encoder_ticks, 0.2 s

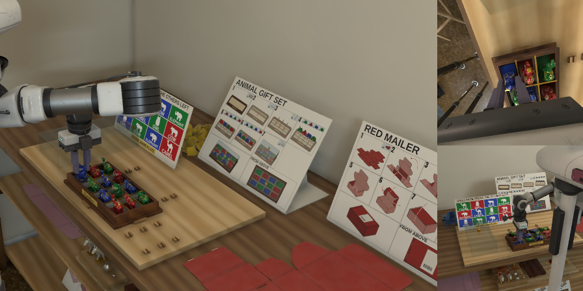R joints 58 100 -107 139 -97 71 4, 543 49 83, -1 1 -100, 98 -22 -1, 23. Torso joints 675. Base. Camera -390 -1162 913, 71 54 -44, 63 -78 5
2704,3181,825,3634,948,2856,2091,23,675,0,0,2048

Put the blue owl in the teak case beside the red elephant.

2699,3172,806,3630,927,2849,2096,0,675,0,0,2048
